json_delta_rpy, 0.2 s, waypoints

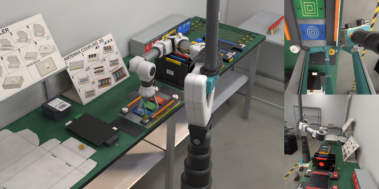R 331 -119 49, 0 -1 -100, -72 69 0, 13, tips 0 -10 196, 6 8 198, -6 -17 191. Base. Camera -358 1533 1368, 33 -77 -55, -92 -40 0

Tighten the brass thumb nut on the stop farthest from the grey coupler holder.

{"arm": {"position": {"x": 1.6, "y": 4.8, "z": 0.7}, "rotation": {"roll": 0.2, "pitch": -0.1, "yaw": -0.1}, "grip": 0.08, "thumb": {"thumb_x": 0.0, "thumb_y": 14.5, "thumb_z": -5.5}, "index": {"index_x": -19.7, "index_y": -16.7, "index_z": -11.0}, "middle": {"middle_x": 18.6, "middle_y": 10.0, "middle_z": -4.0}}}
